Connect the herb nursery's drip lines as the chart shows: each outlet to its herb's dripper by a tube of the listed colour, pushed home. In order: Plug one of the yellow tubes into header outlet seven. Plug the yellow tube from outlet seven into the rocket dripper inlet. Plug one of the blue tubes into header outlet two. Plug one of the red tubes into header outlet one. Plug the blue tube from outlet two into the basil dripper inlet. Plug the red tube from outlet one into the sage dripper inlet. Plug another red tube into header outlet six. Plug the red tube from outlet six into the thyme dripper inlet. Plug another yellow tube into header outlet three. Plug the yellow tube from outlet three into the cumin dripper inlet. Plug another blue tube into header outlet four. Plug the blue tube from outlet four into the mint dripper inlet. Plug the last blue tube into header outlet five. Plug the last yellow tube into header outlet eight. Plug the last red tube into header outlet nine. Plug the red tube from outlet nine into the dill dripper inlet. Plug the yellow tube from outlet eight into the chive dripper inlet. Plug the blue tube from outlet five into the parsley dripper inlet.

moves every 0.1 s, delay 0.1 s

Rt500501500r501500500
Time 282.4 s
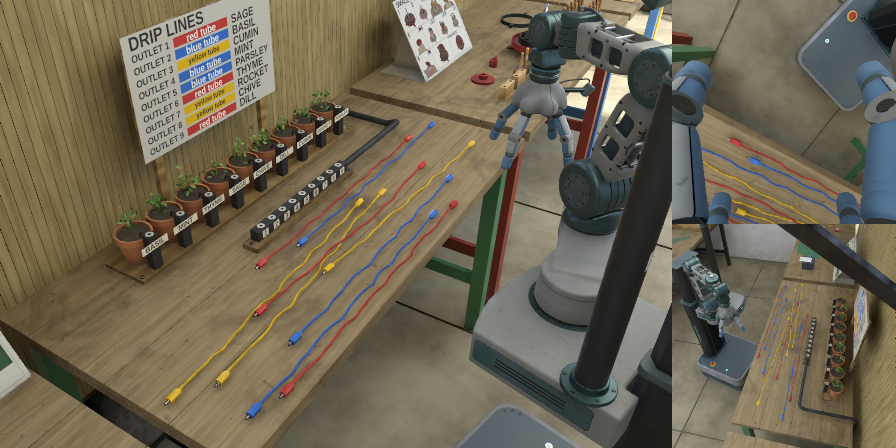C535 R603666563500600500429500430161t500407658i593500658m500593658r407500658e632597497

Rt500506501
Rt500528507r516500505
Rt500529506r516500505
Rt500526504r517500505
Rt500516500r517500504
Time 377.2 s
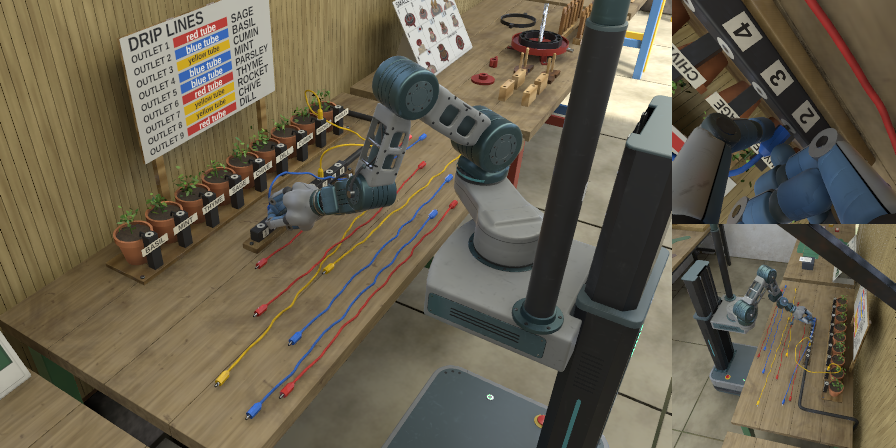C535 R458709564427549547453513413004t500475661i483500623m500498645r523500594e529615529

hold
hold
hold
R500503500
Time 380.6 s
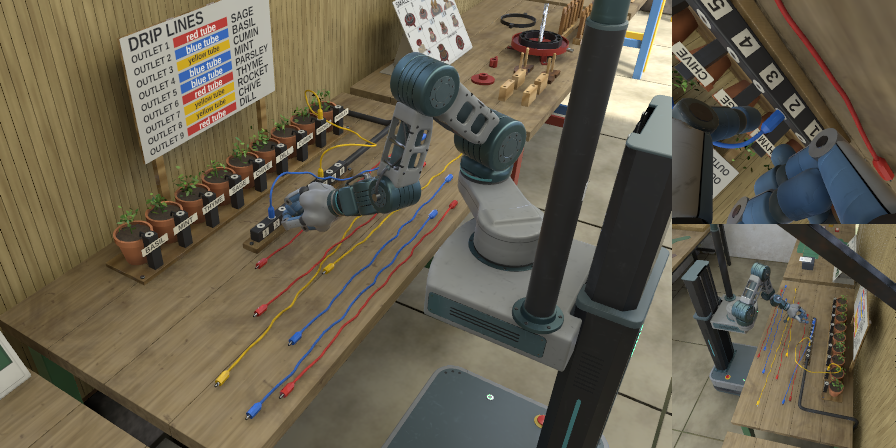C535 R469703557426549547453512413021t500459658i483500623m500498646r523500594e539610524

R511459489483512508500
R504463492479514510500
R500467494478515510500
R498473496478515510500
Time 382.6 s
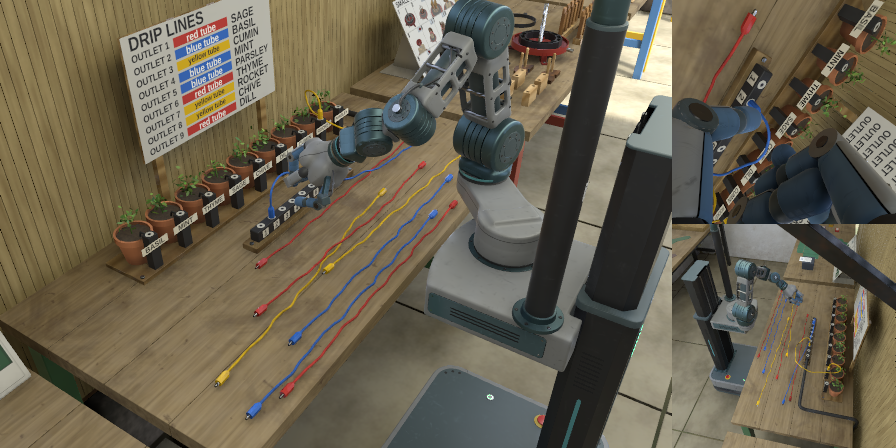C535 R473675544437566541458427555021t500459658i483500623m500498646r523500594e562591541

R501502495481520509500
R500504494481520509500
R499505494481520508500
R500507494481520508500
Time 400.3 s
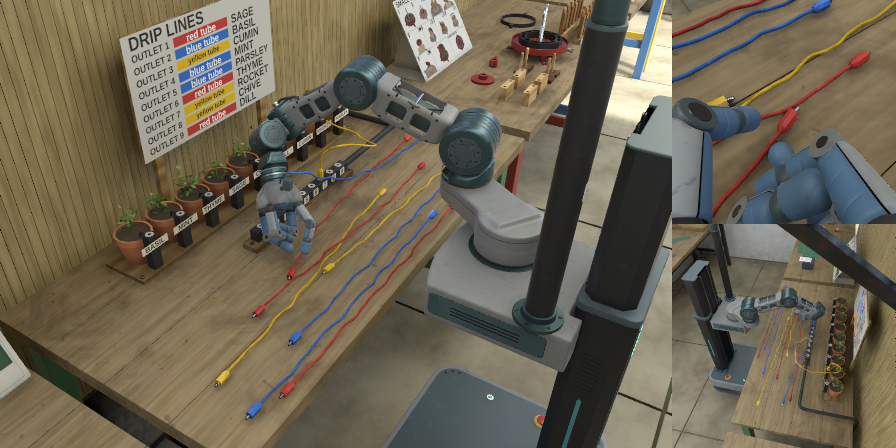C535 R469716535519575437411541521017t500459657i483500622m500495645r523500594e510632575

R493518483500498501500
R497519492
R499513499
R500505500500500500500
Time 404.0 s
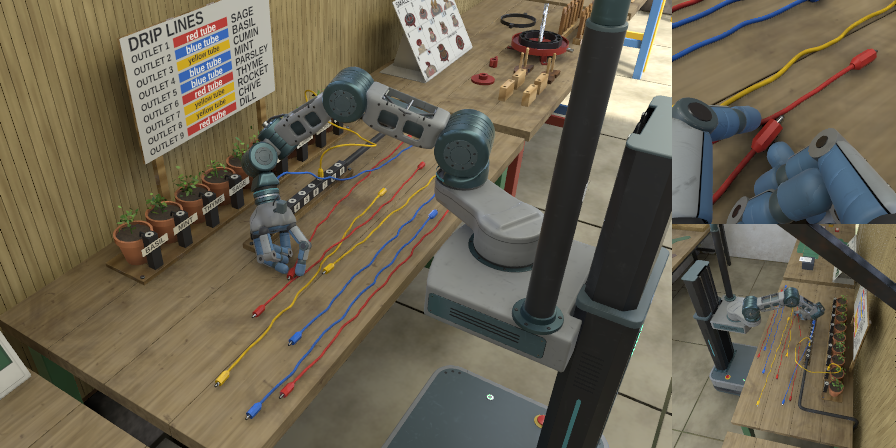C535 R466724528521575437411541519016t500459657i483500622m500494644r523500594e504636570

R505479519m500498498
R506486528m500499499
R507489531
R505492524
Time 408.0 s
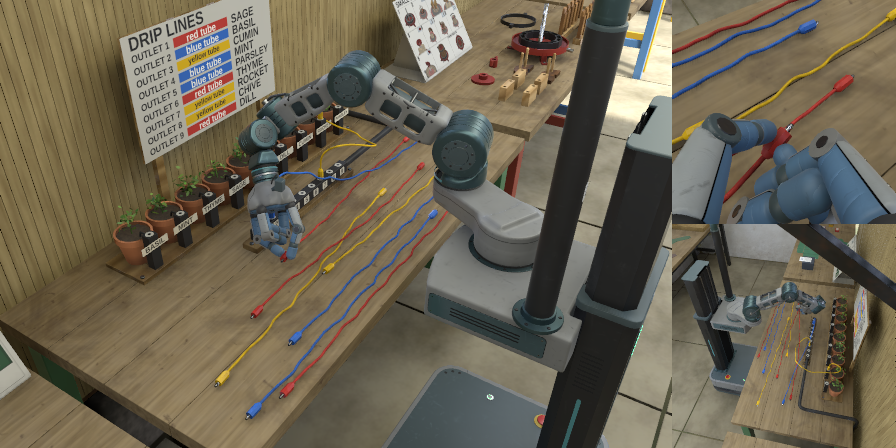C535 R466710528520576437411540521004t500478660i483500623m500501649r523500594e506627569

Rt500519491
Rt500520490
hold
hold
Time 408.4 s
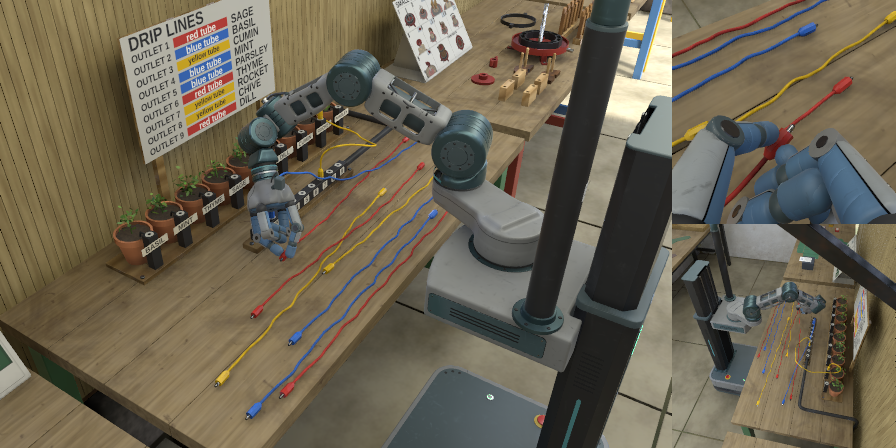C535 R466710528520575437411541520003t500481659i483500623m500503650r523500594e506627569

hold
hold
hold
hold
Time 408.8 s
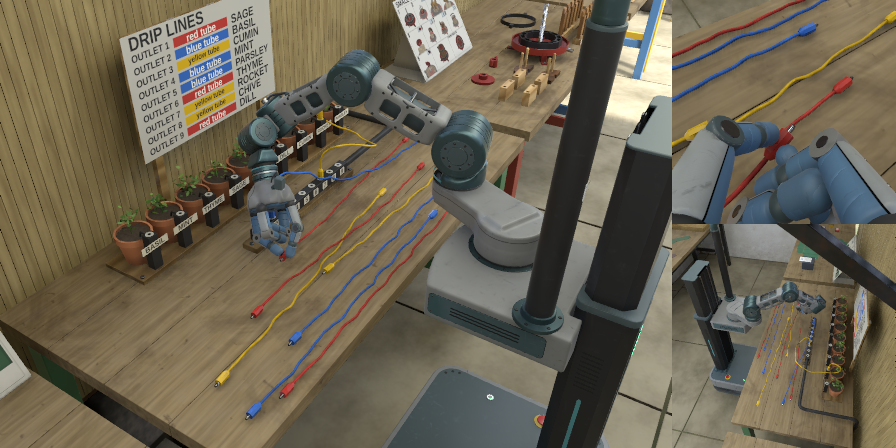C535 R466710528520575437411541520003t500481659i483500623m500503650r523500594e506627569

hold
hold
hold
R490508494500508500500
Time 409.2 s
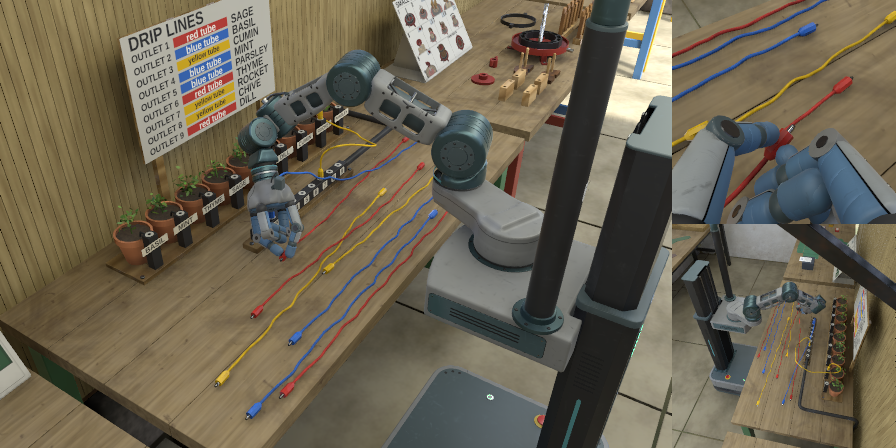C535 R466710528520575437411541520003t500481659i483500623m500503650r523500594e506627569

R480517489499515500500
R477522487499517500500
R480523489500515501500
R488523493500509501500e499511498
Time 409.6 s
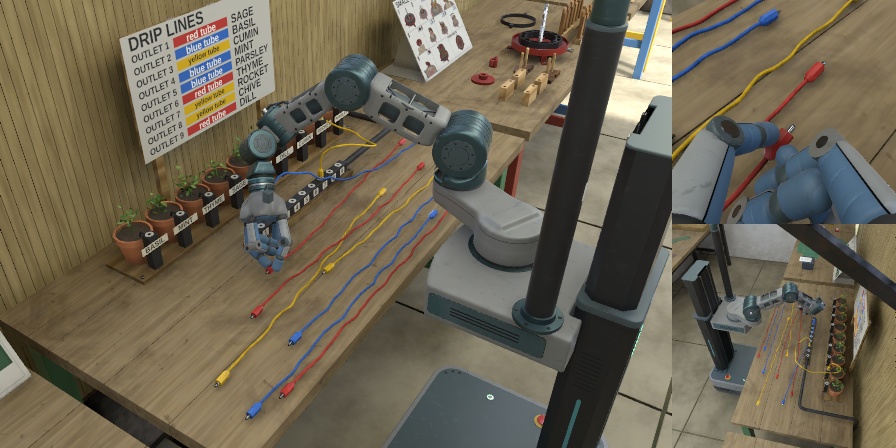C535 R458717524508574434417542536003t500481659i483500623m500503650r523500594e505629568

R495521497500504501500e500512500
R498514500
hold
R500505501t500503497
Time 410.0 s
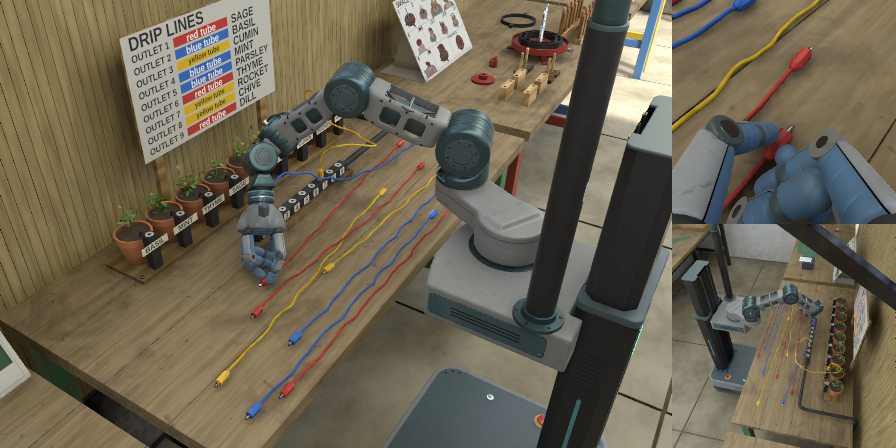C535 R456722522504574433418541540003t500480659i483500623m500502649r523500594e504633567

Rt500504495
hold
Rt500512493
Rt500493497m500491493
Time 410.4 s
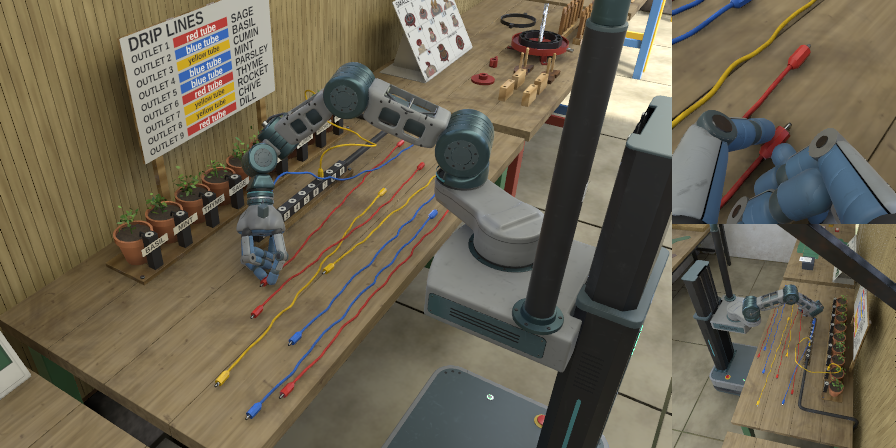C535 R456723523504575433418540541004t500475658i483500623m500499647r523500594e504633567

Rm500490492
Rt500493497m500490491
Rt500491499m500491492
Rt500486500m500491492
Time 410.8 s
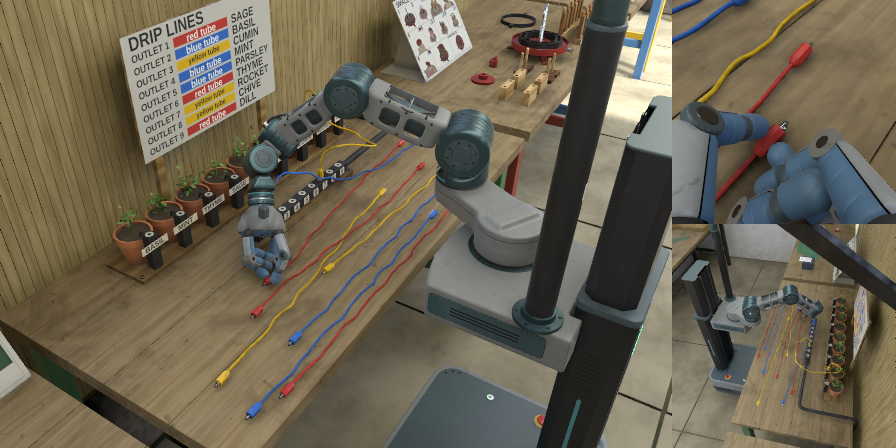C535 R456724523504575434418541541008t500468655i483500622m500494643r523500594e504633567

Rt500485502m500496497
Rt500494502m500498499
Rt500502502m500499500
hold
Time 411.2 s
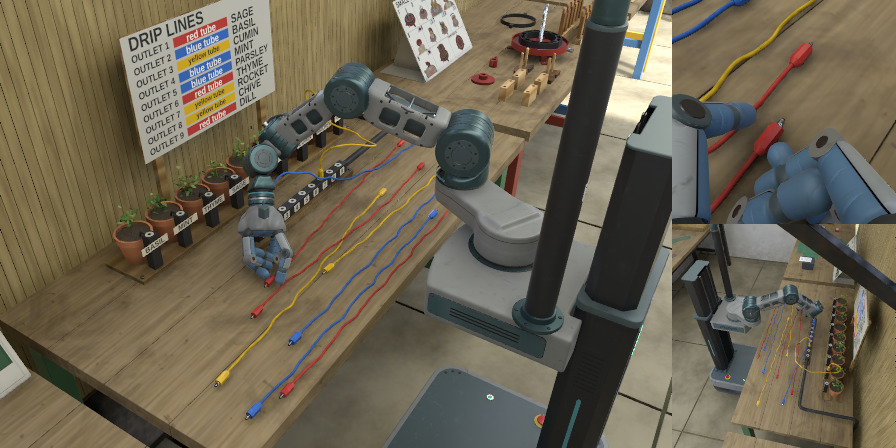C535 R456724523504575434418541541022t500454657i483500622m500494644r523500594e504633567

Rt500504500
hold
hold
hold
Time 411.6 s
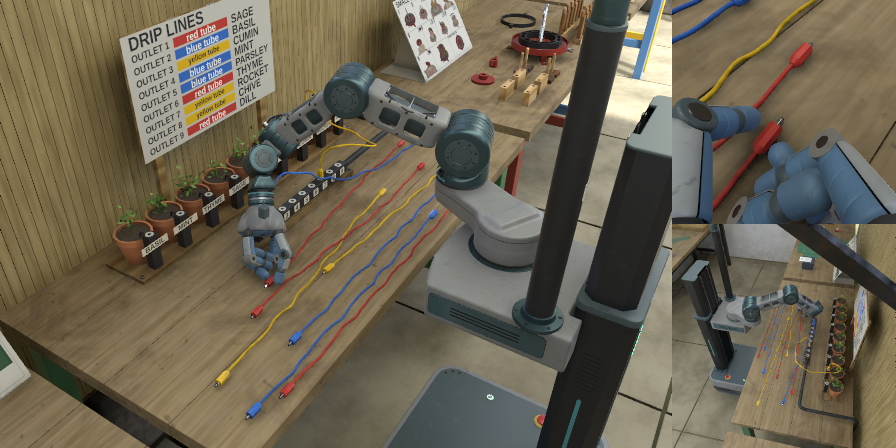C535 R456724523504575434418541541017t500459657i483500622m500495645r523500594e504633567

hold
hold
R500502500
R499504501
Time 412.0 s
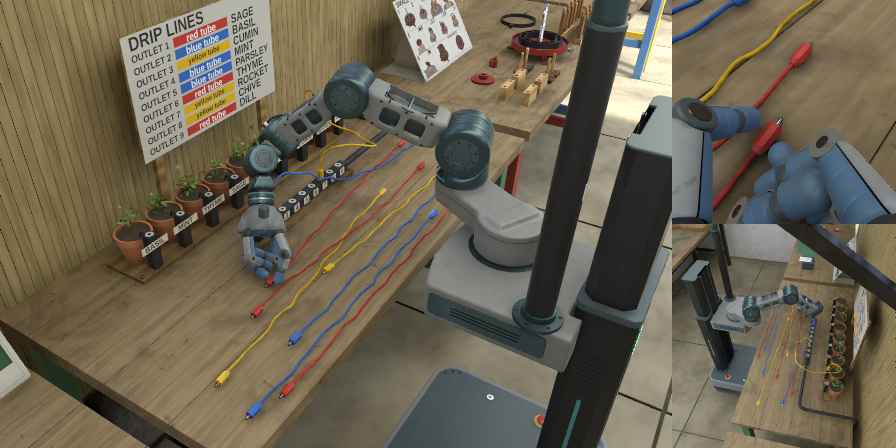C535 R456724523504575434418541541017t500459657i483500622m500495645r523500594e504633567

R499503501500501500500
hold
Rm500497498
Rm500496496
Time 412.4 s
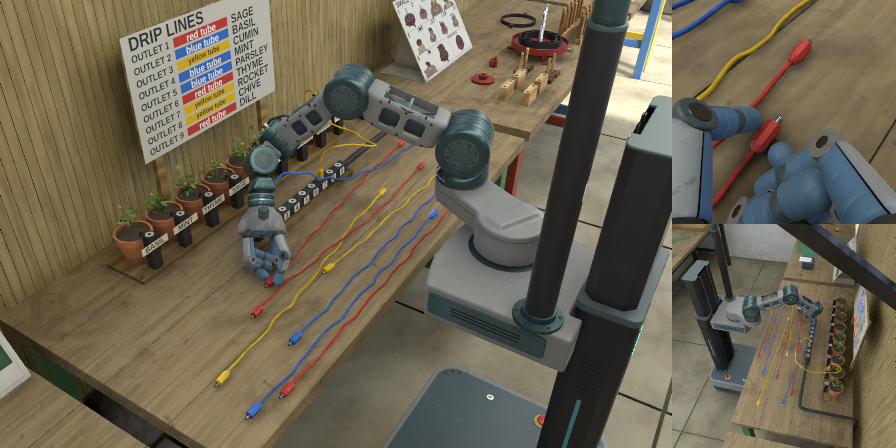C535 R456725523503575434419541542017t500459657i483500622m500494644r523500594e504634567

Rm500494495
Rm500493494
Rm500496497
Rt500507503m500498498
Rm500499499
Rt500508502
Rt500513499m500497497
Rt500514498m500495497
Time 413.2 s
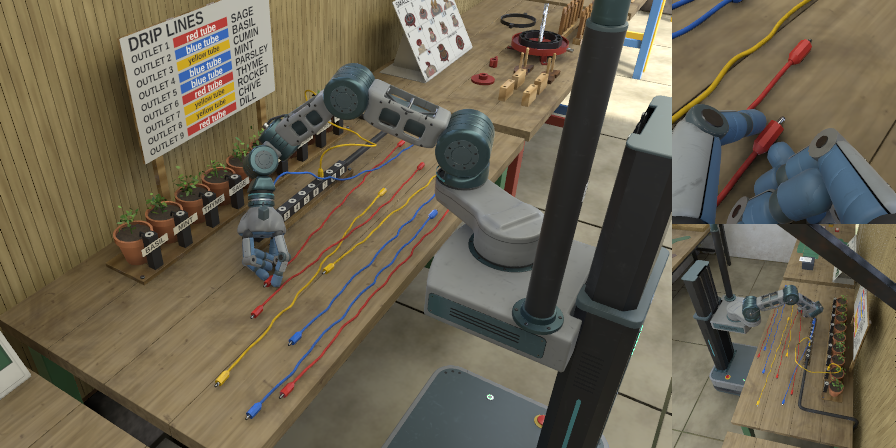C535 R456725523503575434419541542010t500465660i483500622m500494644r523500594e504634567

Rt500514498m500494496
Rt500516496m500492495
Rt500519494m500491494
Rt500522491m500491493
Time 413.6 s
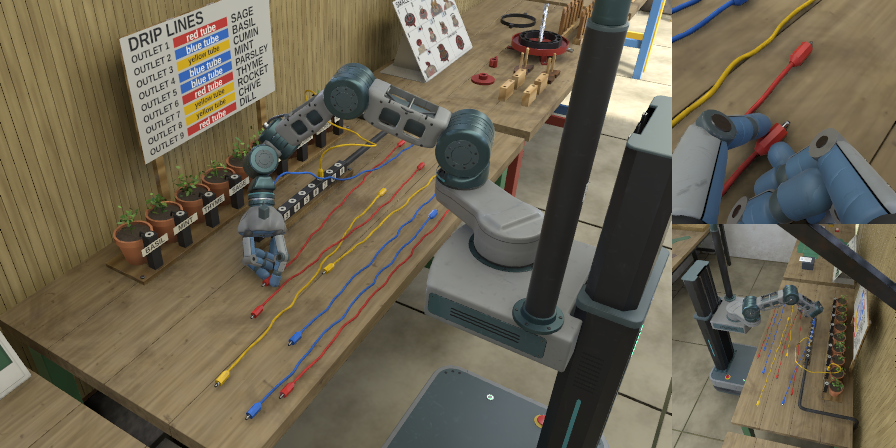C535 R456724523504574433419541541005t500470661i483500622m500495645r523500594e504633568

Rm500490491
Rt500522490m500490491
hold
Rm500490491
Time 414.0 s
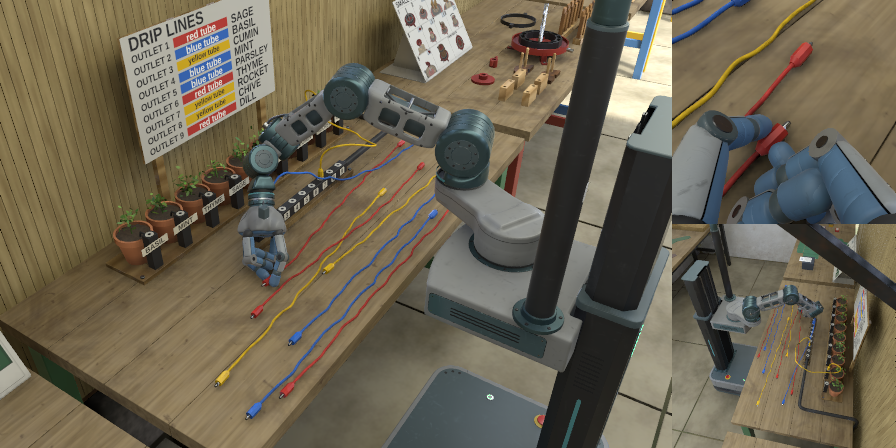C535 R456724523504574433419541541005t500472661i483500622m500495645r523500594e504634568

R499501501
R499492501m500490491
R499480500
R500466499
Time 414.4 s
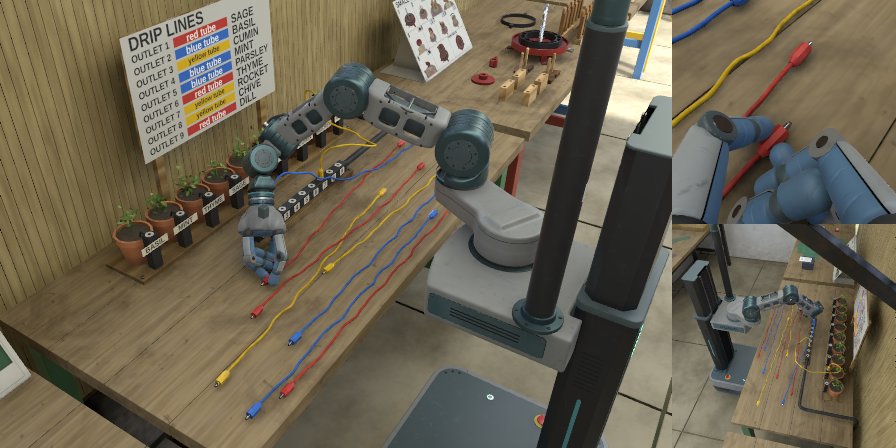C535 R456723523504574433419541542004t500474660i483500623m500497645r523500594e505633568

R500462500
R500474500
R500490500
hold
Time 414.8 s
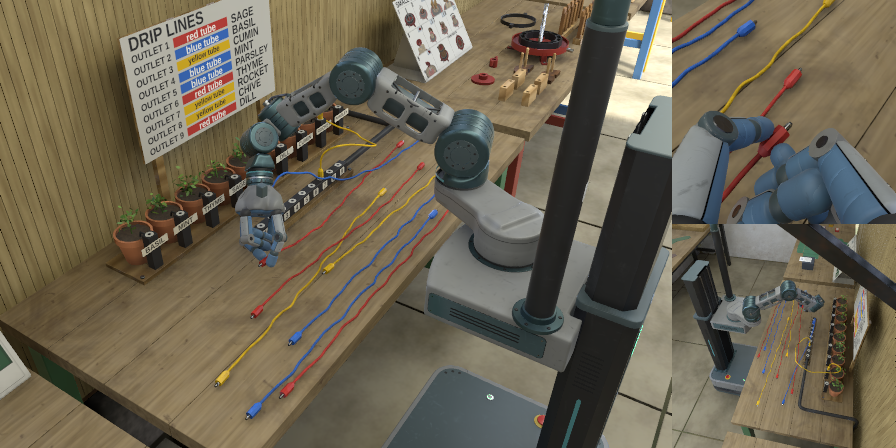C535 R456710523503575434419540542004t500474660i483500623m500497645r523500594e508624567

hold
hold
Rt500514495m500493496
Rt500518493
Rt500519492m500493497
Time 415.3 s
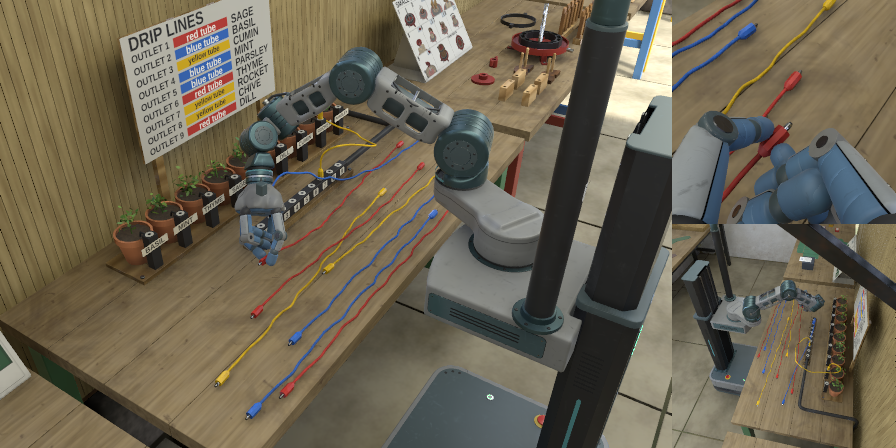C535 R456710523503575434419541542005t500474660i483500623m500497645r523500594e508624567

Rt500521490
Rt500521490m500492495
Rt500521490m500490493
hold
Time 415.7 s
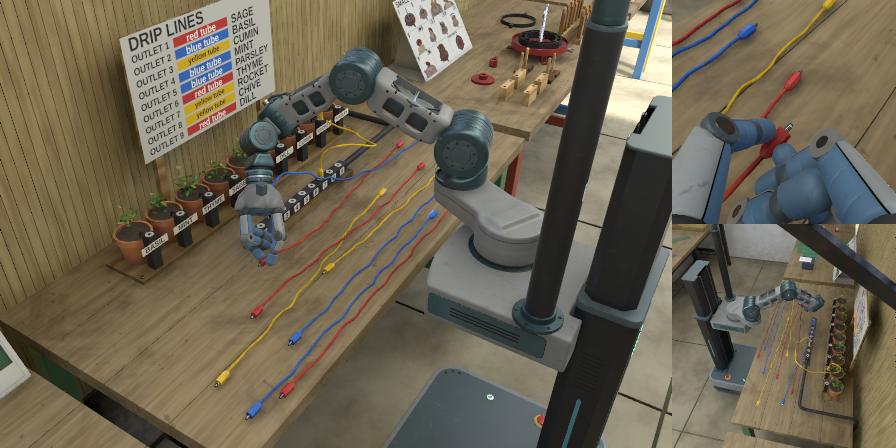C535 R456710523503575434419541542004t500477659i483500623m500500649r523500594e508625567

hold
hold
hold
hold
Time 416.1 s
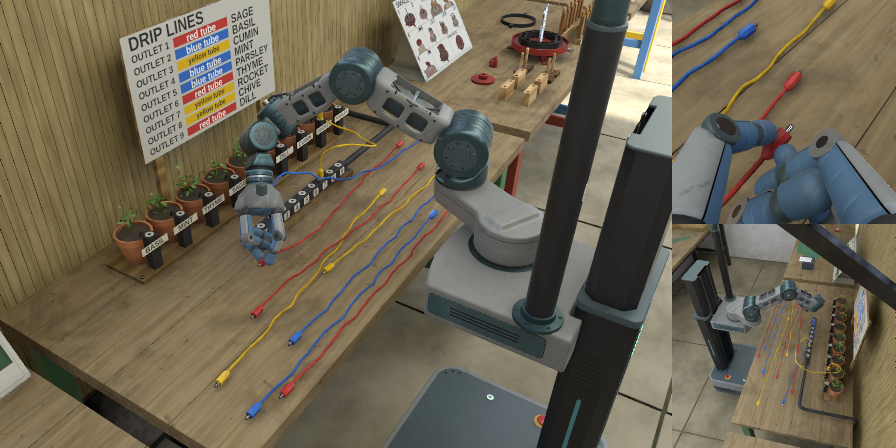C535 R456710523503575434419541542004t500478659i483500623m500501649r523500594e508625567

hold
hold
hold
R501512499
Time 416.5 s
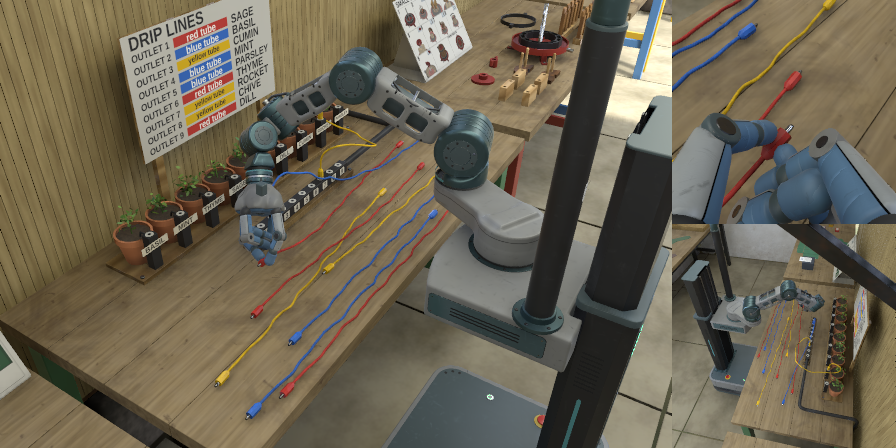C535 R456710523503575434419541542004t500478659i483500623m500501649r523500594e508625567

R502524498501499500500
R502526498
R501522499
R501519501
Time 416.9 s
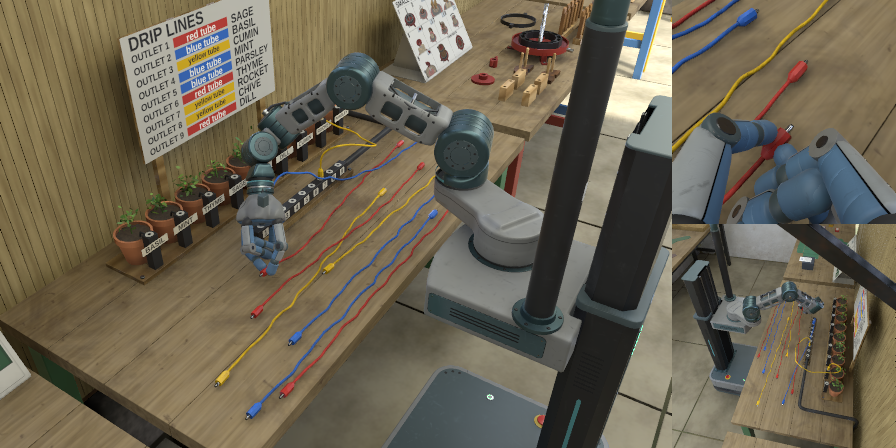C535 R456717522504575434418540541004t500478659i483500623m500501649r523500594e506628566

R500516501e498513502
R500510500
hold
hold
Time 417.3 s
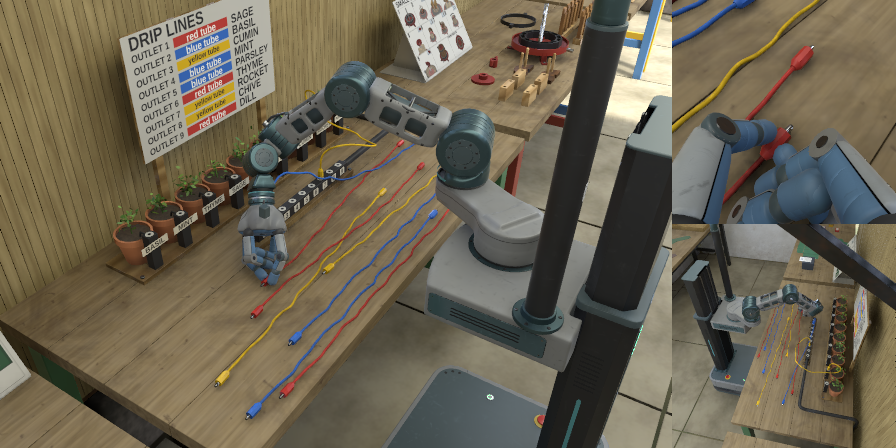C535 R457723522504575434418540541004t500478659i483500623m500500648r523500594e505632567

R500504500500500499500t500490500m500491494
Rt500493498m500490492
R501503500t500493498m500490492
Rt500493497m500490491
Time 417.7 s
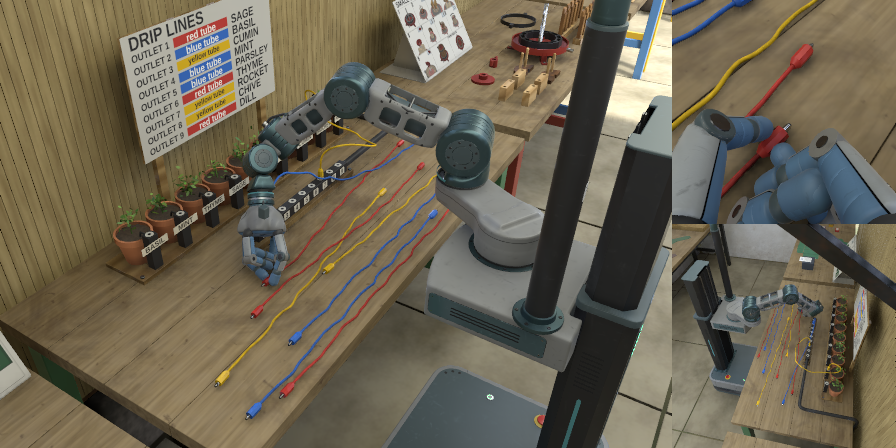C535 R456724522504575434418541541006t500471659i483500622m500495645r523500594e504633567

Rt500493497
Rt500490499m500492494
Rt500491502m500497498
Rt500495502m500498499
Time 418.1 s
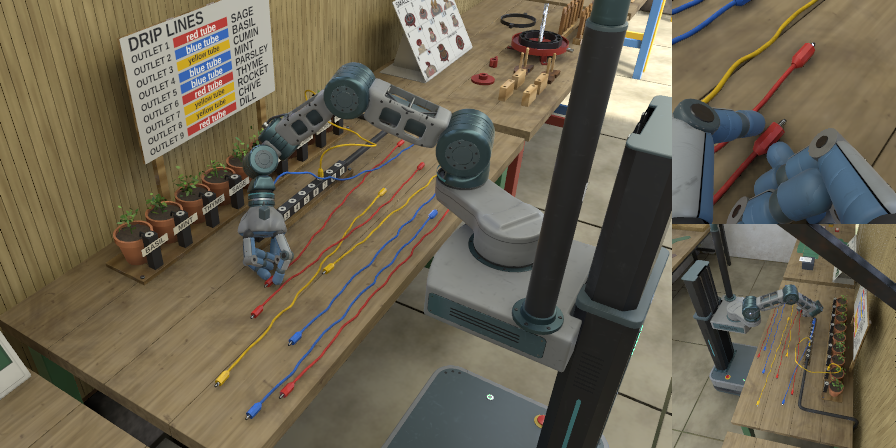C535 R457724522504575434418541541013t500462656i483500622m500494643r523500594e505633567

Rt500499501m500499499
Rt500502500
hold
hold
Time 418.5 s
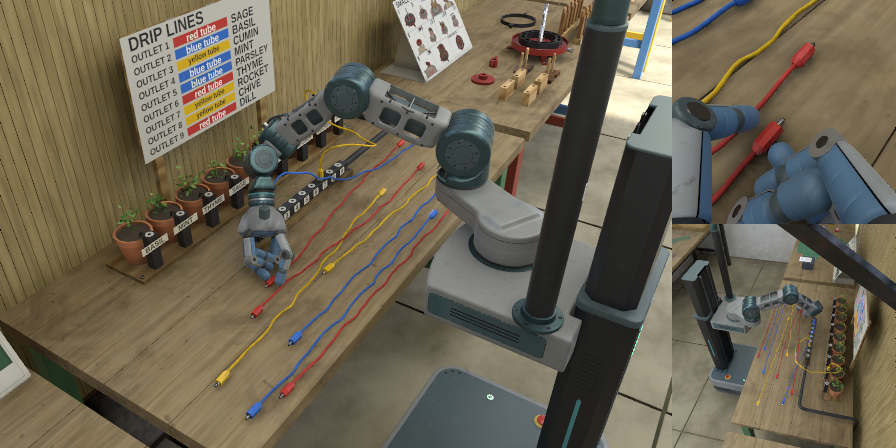C535 R457724522504575434418541541018t500458657i483500622m500495644r523500594e505633567

hold
hold
hold
hold
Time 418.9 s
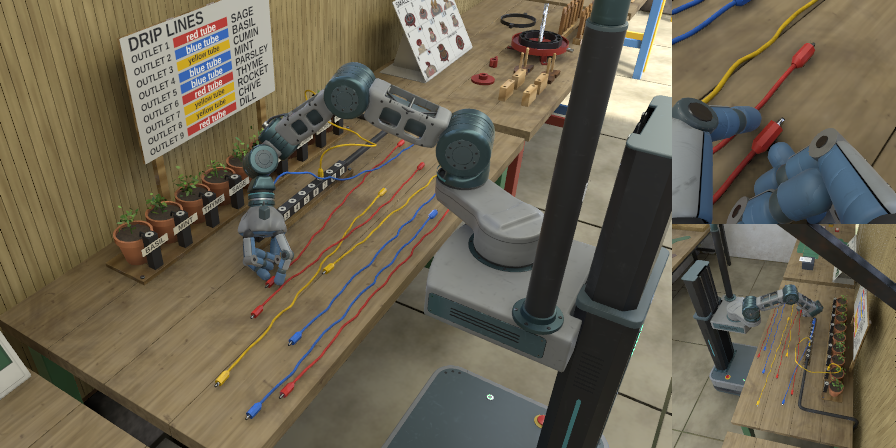C535 R457724522504575434418541541017t500459657i483500622m500495644r523500594e505633567

R500502501500503500500
R500505502500505500500
R500504502500504500500
Rm500498499
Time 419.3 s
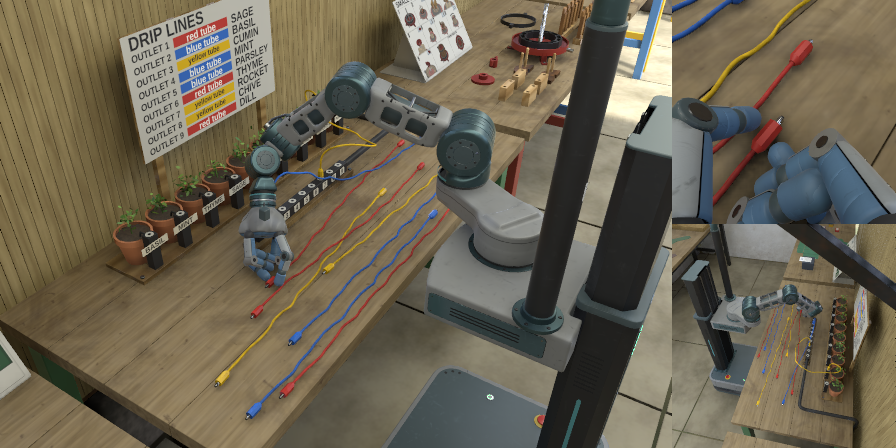C535 R456725523502575434420541544017t500459657i483500622m500494644r523500594e505633567

Rm500497499
Rm500496498
hold
Rm500495497
hold
Rt500507503m500494496
Rm500494495
Rt500508502m500494494
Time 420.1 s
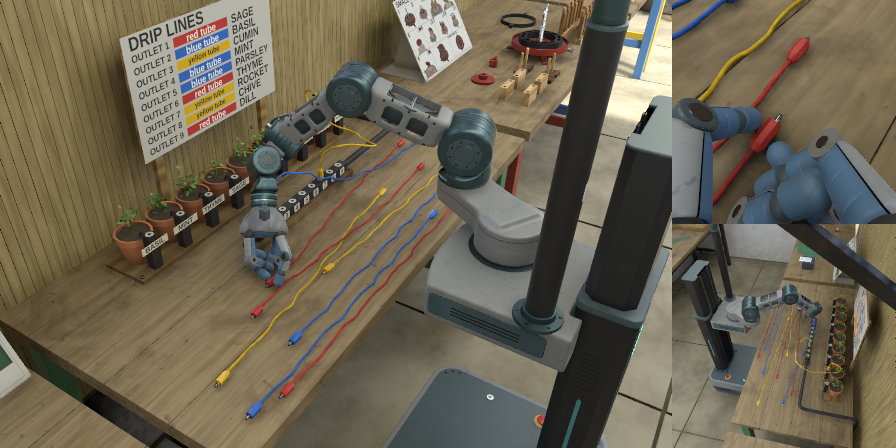C535 R456725523501575434421541545014t500460658i483500622m500493644r523500594e506632568

Rt500513499
Rt500514499
R500502500t500514498m500496497
Rt500517496m500496497
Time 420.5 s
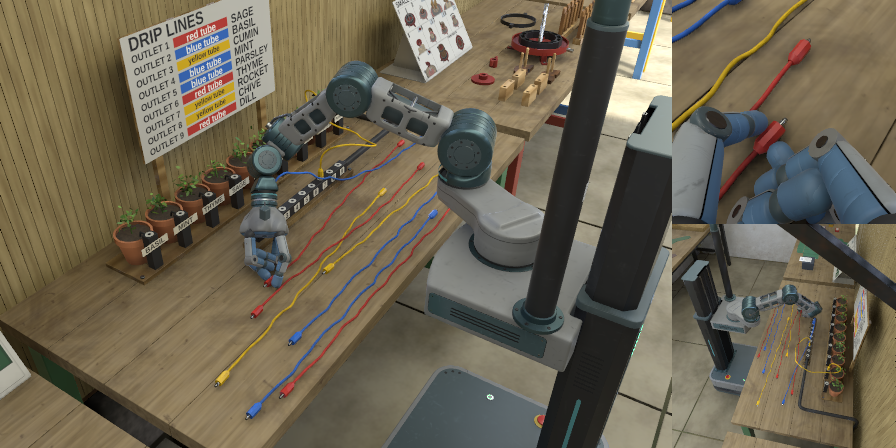C535 R457724523501575433421541545008t500467661i483500622m500494644r523500594e506632568

Rt500521492m500495495
Rt500522491m500494494
Rt500522491m500493493
Rt500522491m500491492
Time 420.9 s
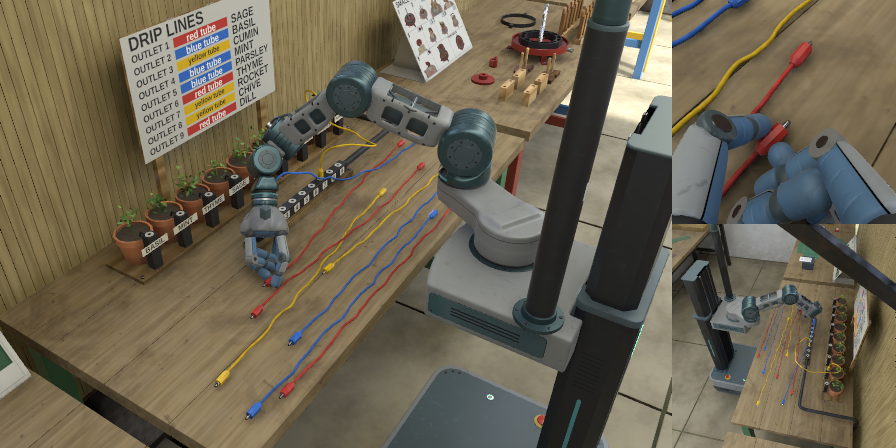C535 R457724523502574433421542544005t500471661i483500622m500495644r523500594e506633568

Rt500522490
Rm500491493
R498502501m500492494
R498493501
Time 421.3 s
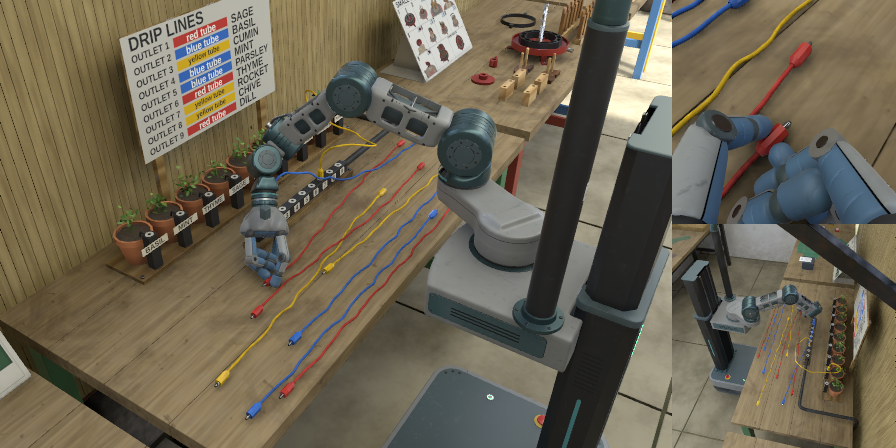C535 R457724522502574433421542544005t500472660i483500622m500496644r523500594e505633568

R498481501m500492495
R500467500m500492495
R500462500t500520491
R500474499m500492495
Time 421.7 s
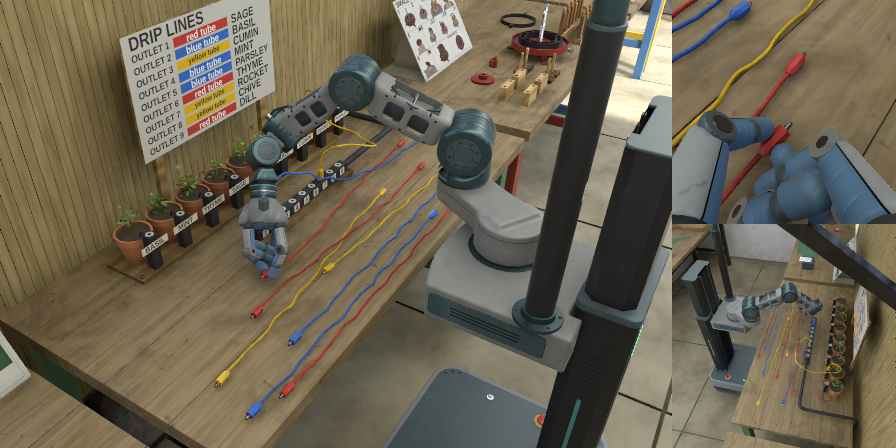C535 R457717523501575434421541545005t500474660i483500623m500498646r523500594e508627567

hold
Rt500520490
R500500500
hold
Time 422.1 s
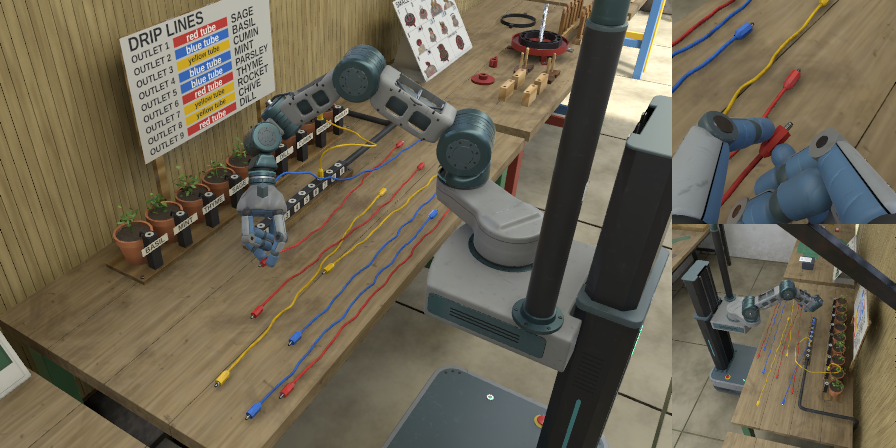C535 R456710523501575434421541545005t500475659i483500623m500498646r523500594e509623567

R502493501502498501500
R505480503506495502500
R509466506511492503500
R511455507515489504500
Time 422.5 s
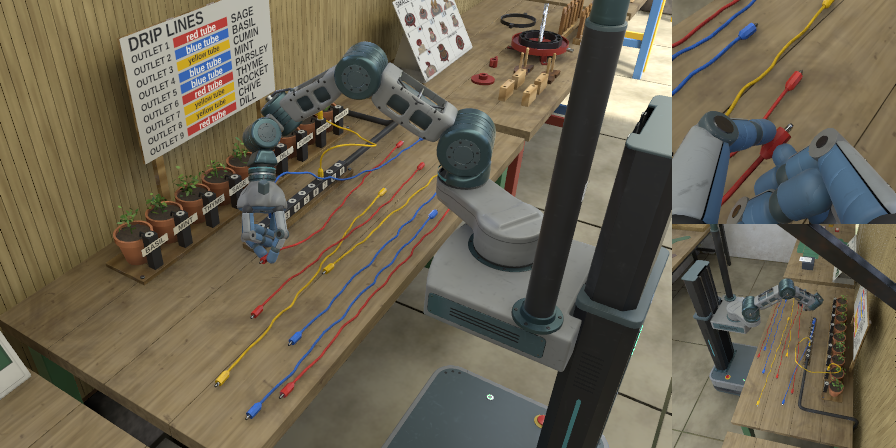C535 R457707523502577437419538544004t500477658i483500623m500500648r523500594e511620566

R513451509518487504500e526469483
R513454511520485505500e526474483
R512464514521484505500
R510477516522484505500
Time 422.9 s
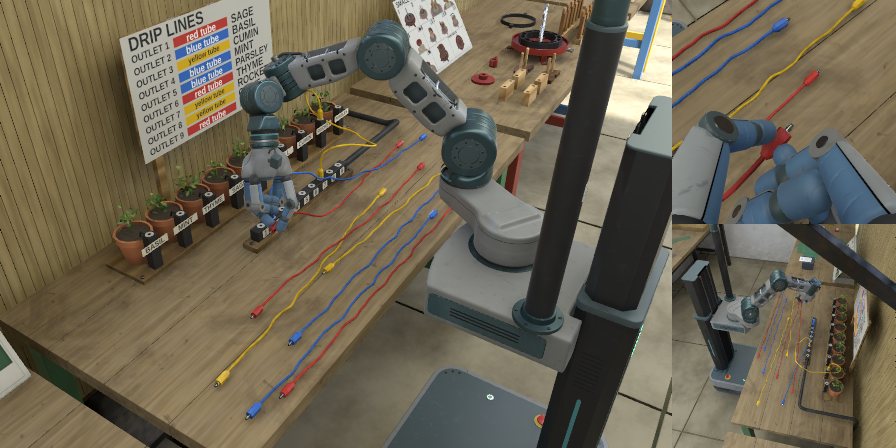C535 R463688528505591458409522536004t500477658i483500623m500500648r523500594e522607559

R507487517522484505500
R506492517521485505500
R504495516521485505500
R502498514520486505500
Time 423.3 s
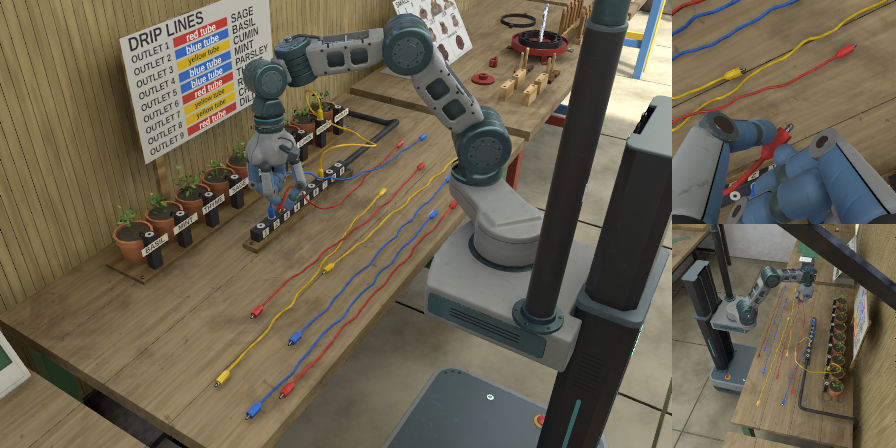C535 R466681536504599488402506519004t500477658i483500623m500500648r523500594e532604553

R502499514520486505500e509490475
R500500516522485506500
R498501517524484506500
R497501516525483506500
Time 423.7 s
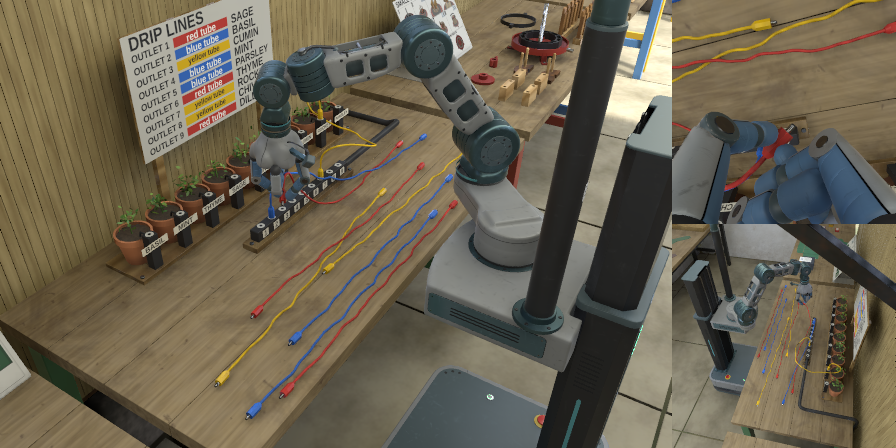C535 R466681543496599514400496498003t500481657i483500623m500503650r523500594e537601544

R495501515525483507500
R493503513525483507500
R492504510525483506500
R491505507525483506500
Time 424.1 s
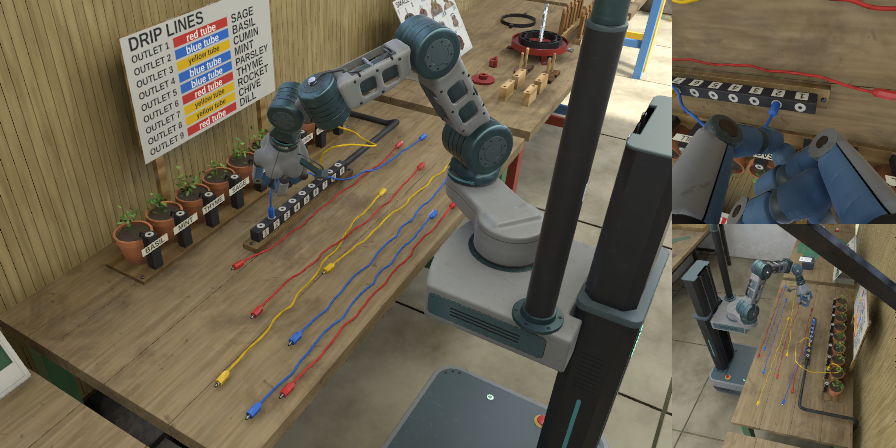C535 R464681550479588543405491472000t500486654i483500623m500499648r523500594e538599537

R490506504525483507500
R490509500524483507500
R490511497524483506500
R491510496521485506500
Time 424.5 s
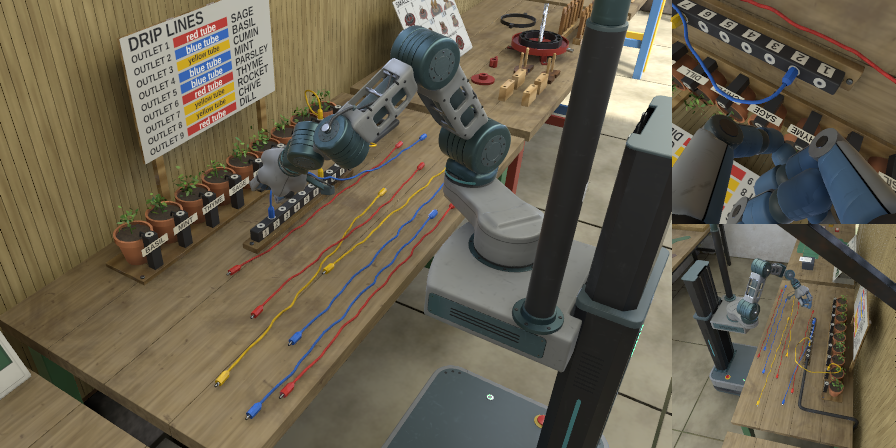C535 R459683552459567562415497447000t500486654i483500623m500499648r523500594e537602529

R493509496517487505500
R496506497511492503500
hold
R499501499501499501500
